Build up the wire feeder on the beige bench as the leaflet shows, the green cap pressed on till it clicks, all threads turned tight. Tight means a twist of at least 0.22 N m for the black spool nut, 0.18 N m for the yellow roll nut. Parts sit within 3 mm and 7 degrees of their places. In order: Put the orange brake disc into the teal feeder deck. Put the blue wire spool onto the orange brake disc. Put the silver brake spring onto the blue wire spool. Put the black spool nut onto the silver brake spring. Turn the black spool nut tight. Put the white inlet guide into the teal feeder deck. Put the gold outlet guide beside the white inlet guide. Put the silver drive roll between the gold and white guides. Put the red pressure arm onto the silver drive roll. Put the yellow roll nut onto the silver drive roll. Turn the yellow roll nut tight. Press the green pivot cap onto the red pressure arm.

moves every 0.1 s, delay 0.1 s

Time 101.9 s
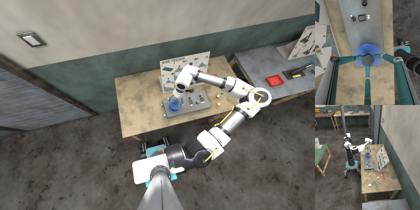C569 R536708335500600500449500414032t500478698i521511699m482511699e618628304

R500498497500532500500
R500498497500533500500
R500498497500533500500i462481483m533478484e502499497
R500498497500533500500
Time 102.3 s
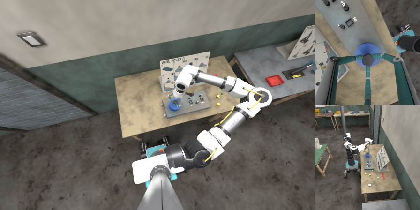C569 R536708336500600500421500439032t500477698i522510699m483512699e618628304

R499498497500527500500i461482483m532476484
R499498497500520500500i461485483m532473483
R499498497500514500500i460488484m530470483
R499498497500512500500i459490484m528468483
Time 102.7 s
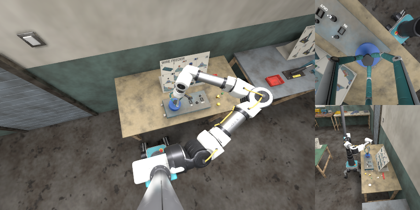C569 R536708336500600500408500462032t500478698i522506699m484516699e618627303

R498498498500512500500i459492484m528466483
R498498498500511499500
R498498498500511500500i458494484m527465483
R499498498500511500500i458495484m527464482
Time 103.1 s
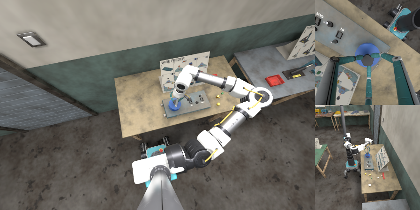C569 R535708336500600500404500472032t500478698i522506699m484516699e618627304

R499499499500498500500
Ri458496484m526463482
hold
Ri459496485m527462482
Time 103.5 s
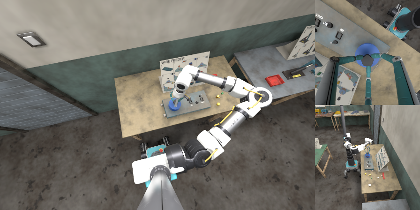C569 R536709336500600500404500471032t500478698i520508699m482514699e618627304

hold
Rt500517494i475497492m521482491
Rt500503499i496499499m503496499
Rt500499500i501500500m499500500
Rt500499500i501501500m498500500
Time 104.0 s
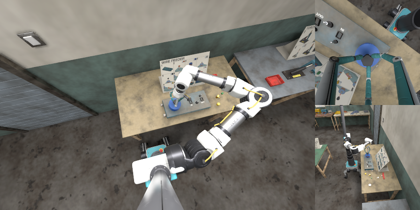C569 R535709336500600500404500471035t500476698i522508699m481515699e618627304

R499499499t500499500i500501500m498500500
Rt500498500i501501500m498501500
Rt500496500i502502500m497501500
Rt500497500
Rt500499500i503503500m497500500
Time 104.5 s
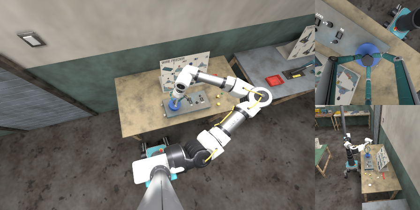C569 R536709336500600500404500472042t500472698i525510699m478516699e618627304

Rt500499501i502504500m497500500
R499494498m497499500
R499483498t500499501i500502500
R499471499
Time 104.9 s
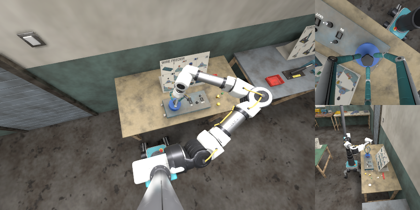C569 R536708336500600500404500472047t500470699i527514699m474516699e618627304

R499464499i500501500
R499467499
R499478498t500499500i500501500e501492495
Re502496496
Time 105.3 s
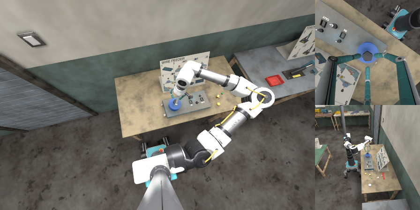C569 R536697336500600500404500472048t500470700i527515699m474516699e618624303

hold
hold
hold
B500499500
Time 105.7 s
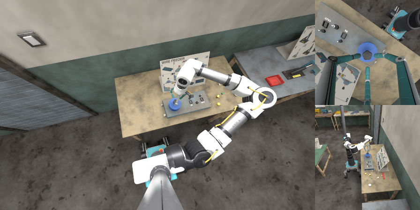C569 R536696335500600500404500472048t500469700i526515699m474516699e618623302

R499498499 B500495500
B499488500
B499479500
B498472500
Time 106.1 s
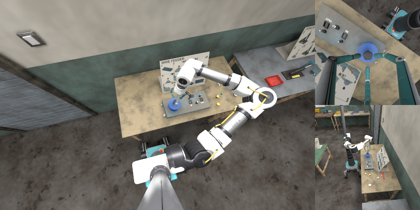C569 R537696336501600500404501472048t500469700i526515699m474516699e622623303

B498465500
B497459500
B497453500
B497449501
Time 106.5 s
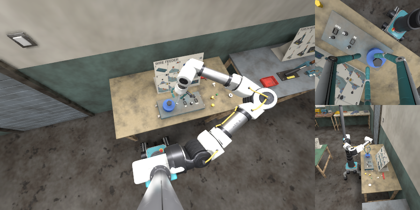C569 R538696336500600500404500472048t500469700i526515699m474516699e623623303

B497444501
B496440500
B496436500
B496434500
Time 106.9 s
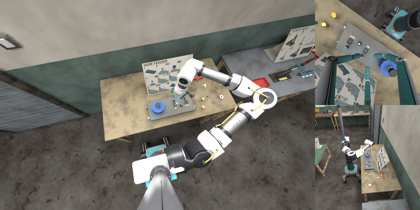C569 R537696336500600500404500472048t500469700i526515699m474516699e624623303

B496432500
B495432500
B496432500
B496433500
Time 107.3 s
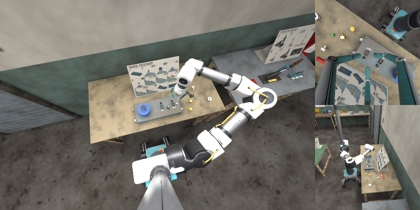C569 R536696336500600500404500472048t500469700i526515699m474516699e622623303

B496434501
B496437501
B496441500
B496445500
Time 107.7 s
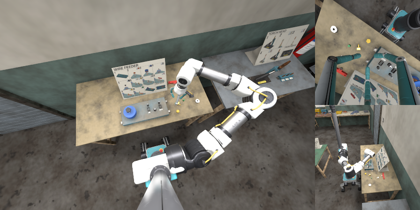C569 R535696336500600500404500472048t500469700i526515699m474516699e620623303

B497449500
B498455500
B498461500
B498468500
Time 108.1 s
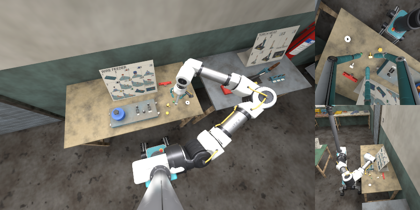C569 R534696335500600500404500472048t500469700i526515699m474516699e617622303

B498475500
B499482500
B499489500
hold
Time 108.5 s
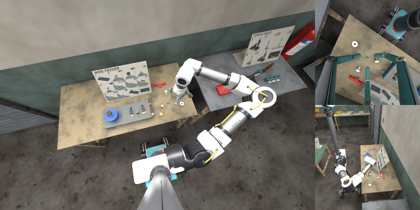C569 R534696335500600500404500472048t500469700i526515699m474516699e615622303

hold
hold
hold
hold
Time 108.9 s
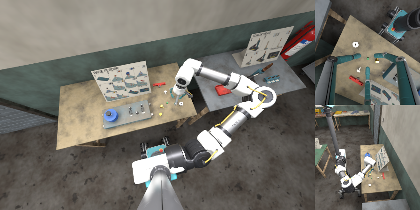C569 R535696335500600500404500472048t500469700i526515699m474516699e617622303

R496508509500493500500t500501500i499500500m500499500
R490517519500483500500t500505500i496498500m504497500
R482530533500469500500
R476538543500456500500t500501500i499499500m501499500
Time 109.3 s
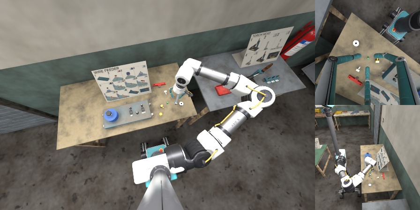C569 R533699340500600500408500461042t500473700i524514699m476514699e614623307

R473544549501448500500t500508498i490494498m509495498e468512534
R472546551501445501500t500501500i499499500m501500500e466516534
R472546552501444501500t500506499i494496499m507496499e464518533
R473545550501446501500t500497501i504502501m496502501
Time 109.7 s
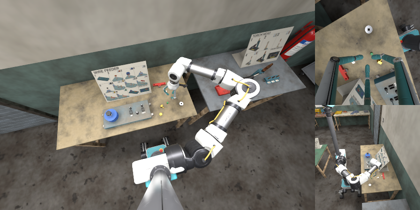C569 R525714356500600499445499416032t500477699i519511699m481511699e602628319

R476539544501456501500i503502501
R481530534502469501500t500496501
R488517520502483500500
R494507509502492500500
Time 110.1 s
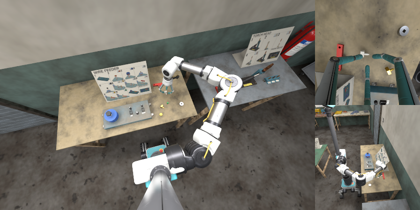C569 R518727370500600499491499400037t500475700i522512700m478512699e592633326

hold
hold
hold
R502507500500502500500
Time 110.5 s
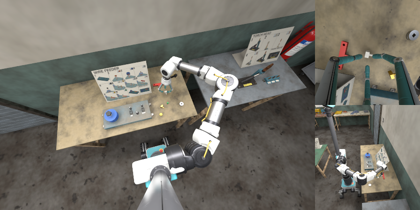C569 R517728372500600500495500400037t500475700i522512700m478512699e591634327

R505514501500503500500
R505518501
R503516500
R500513499
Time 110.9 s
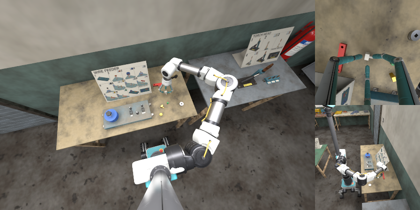C569 R519733372500600500492500400037t500475700i522513700m478512699e592636327

R499511499
R499508499
R499506499
hold
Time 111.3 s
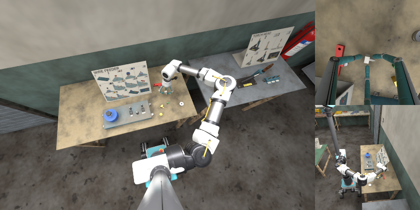C569 R519736372500600500492500400037t500475700i522513700m478512699e591638327

R499501499
hold
hold
hold
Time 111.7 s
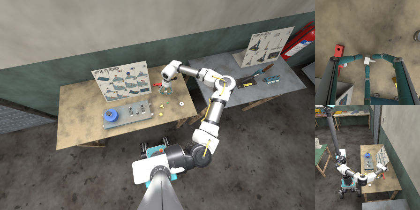C569 R519738372500600500492500400037t500475700i522513700m478512699e591638328

Rt500505500i496497500m504498500
hold
Rt500505500i495497500
Rt500505500i495498500m504498500
Rt500505500i495498500
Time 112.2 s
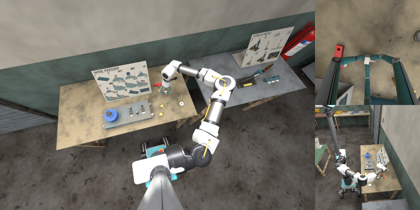C569 R519738372500600500492500400025t500481700i516509700m483510699e591638328

Rt500505500i495498500m504498500
Rt500505500i496497500m503498500
Rt500501500i500499500m500500501
Rt500507497i491494496m508495497
Rt500514494i481489492m518490493
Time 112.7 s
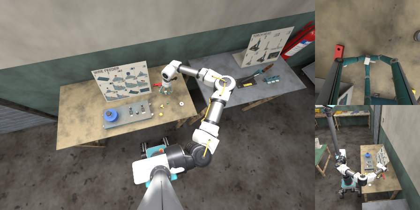C569 R519737372500600500492500400020t500485700i514508700m485509700e591638328

Rt500520492i475485488m524486489
hold
R499498498t500517494
R499495498i476484489
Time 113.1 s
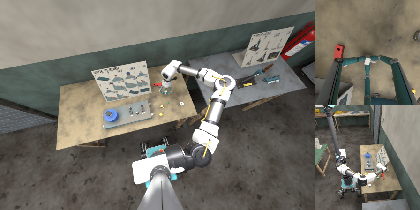C569 R519738372500600500492500400015t500487698i512508699m487508699e591638328

R499490499m523488490
R499484499
R491474494
R478463486e492481500
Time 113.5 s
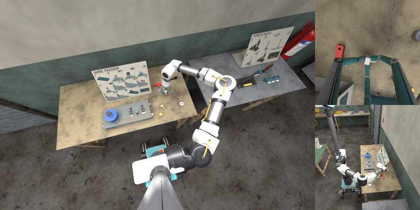C569 R518734372500600500492500400015t500487698i512508699m487508699e591637327

R464456478500497500500
R455454473500492500500
R449459469500483500500
R446466466500473500500
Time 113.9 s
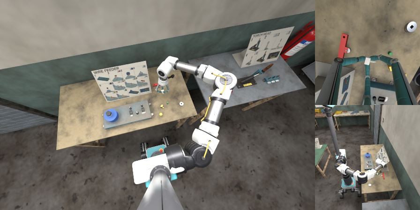C569 R509723367500600500496500400015t500487698i512508699m487508699e587631328

R444477462500465500500
R442486459500461500500e460491510
R442494457500460500500
R441497456500460500500
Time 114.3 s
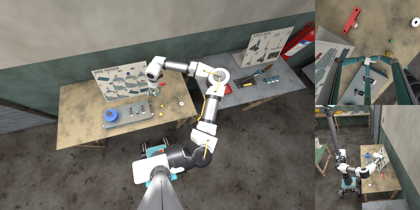C569 R488713353500600500537500407015t500487698i512508699m487508699e571625332

R441498456500460500500
R441499456500459500500
R442499456500459500500
R442499456499460501500
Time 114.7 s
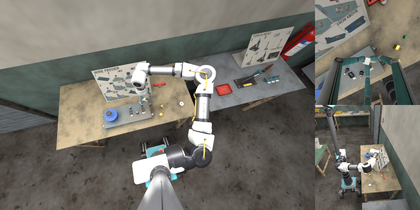C569 R471713341500600500571500430015t500487698i512508699m487508699e558625335

R442499457499460501500e445505500
R442499456500460501500e442503496
R451505463500464501500
R467513475500473501500
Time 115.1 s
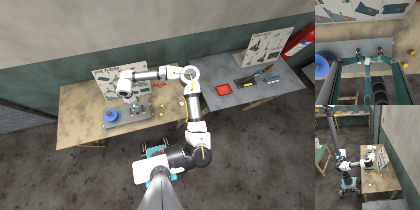C569 R449713325500600500597500477015t500487698i512508699m487508699e534626334

R484517487500483501500
R495513496
hold
Rm523489490
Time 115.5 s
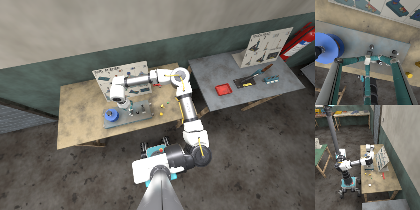C569 R443719321500600500600500496015t500487698i512508699m487508699e530630335

hold
hold
R502503499502501504500
R504506499505502508500
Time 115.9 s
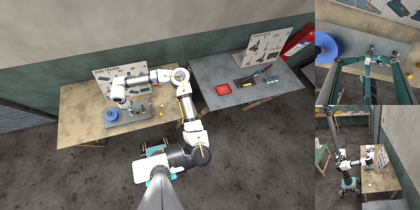C569 R443719321499600500600501496015t500487698i512508699m487508698e531631336

R506509499506502512500
R507510498507502513500
R506511498507503513500
R506510498506503513500
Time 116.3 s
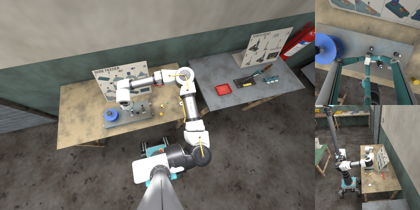C569 R445722322486599507599514495015t500487698i513508699m487508698e540631337

R504506498504502509500
R502503498t500516495i475485488
hold
hold
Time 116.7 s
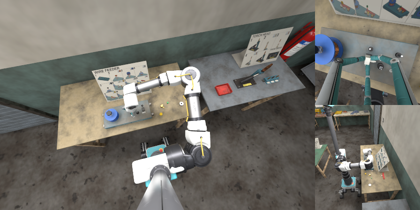C569 R445724322477596512597524493015t500487699i512508699m487508698e544631337

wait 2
R499500499
R499503499
R499505499
R500505499
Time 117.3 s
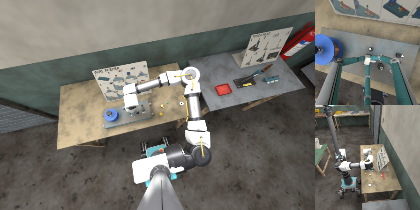C569 R445725322477597512597524493015t500487699i512508699m487508698e544632338

R501503498
R502501497
R504500496
R504500496
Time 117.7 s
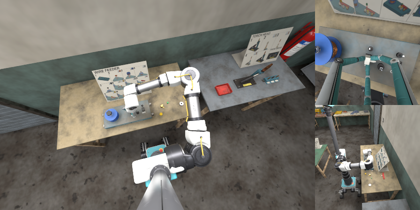C569 R445726322477597512597524493015t500487699i512508699m487508698e544632338

R503500497499500497500
R499500498496500492500
R496500500494500488500t501517494i474487488
R495501500493500486500
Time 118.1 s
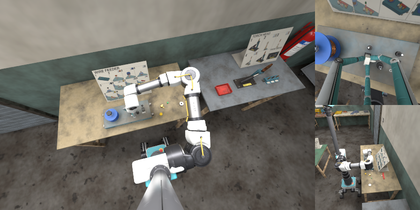C569 R446727321481598510598520493015t500486699i513507699m488507698e541633337

R495501501493500486500
R495502501493500487500
R495503501495500490500
R496503500
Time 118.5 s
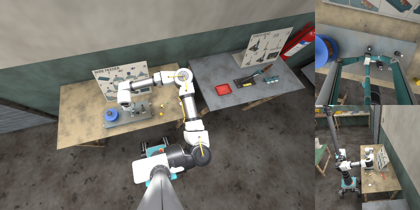C569 R446727322496600502600504492015t500487699i513507699m488508698e533634337

R497503500
R498502500
R498502500
R498502499
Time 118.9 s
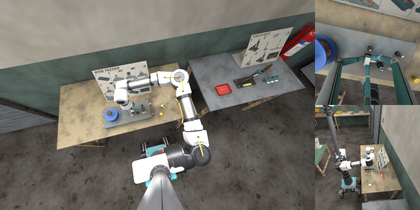C569 R445728322499600501600501492015t500487699i513507699m488508698e531635337

hold
hold
R499500499
Rt501516495i474487488m522488490
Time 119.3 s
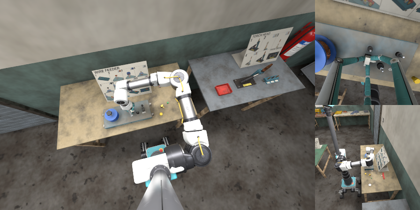C569 R445729322499600501600501492015t500487699i512508699m488508698e530636337

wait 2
Rt501508498i487493495m512494496
Rt500500499i500499500m501500500
Rt500499500i501500500m499500500
Rt500498500i501501500m499501500
Rt500498500i501501500m499501500
Rt500497500i502501500m498501500
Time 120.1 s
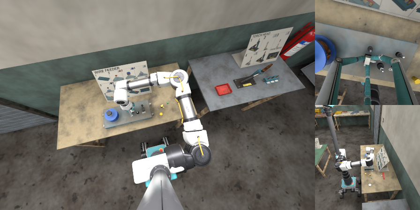C569 R445729322499600501600501492020t500485699i515509699m485509699e530636336

Rt500491500i508504500m493504500
Ri509505500
Ri506503500m496502500
Ri501500500
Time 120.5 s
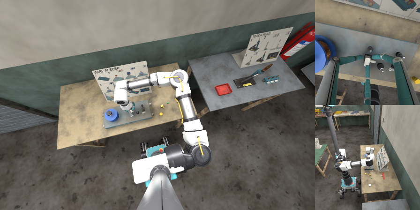C569 R445729322499600501600501492037t500476699i522513699m479513699e530636336

R499494499t500499500m499500500
R499484499
R501470499
R504457500e510477497
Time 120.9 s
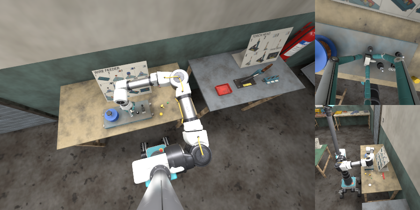C569 R445726322499600501600501492038t500475699i522513699m478513699e531634336

R517459503500501500500e522479499
R536474508499503500500e539486502
R555493513499506500500e556495504
R566507516499510499500
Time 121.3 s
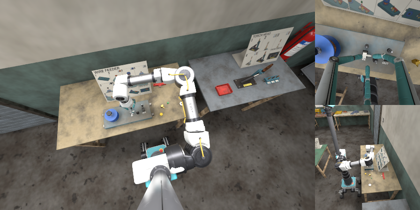C569 R452714324499600500599501490038t500475699i522513699m478513699e543627336

R569514516500514499500
R569517515500516499500
R569518516500516499500
R569517516500515499500
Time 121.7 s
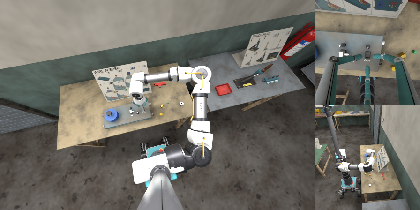C569 R475719330499600500597501474038t500475699i522513699m478513699e566630335

R569517516500515499500e568511484
R569517516500516499500e568510479
R564516514500514499500e559511478
R553513512500511499500e550510479
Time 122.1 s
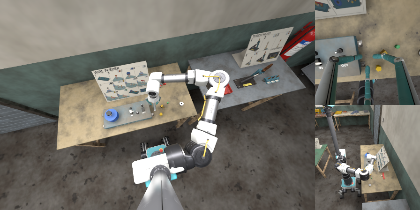C569 R499726336499600500590501457038t500475699i522513699m478513699e588633329

R537510507
R519504504500503499500
hold
hold
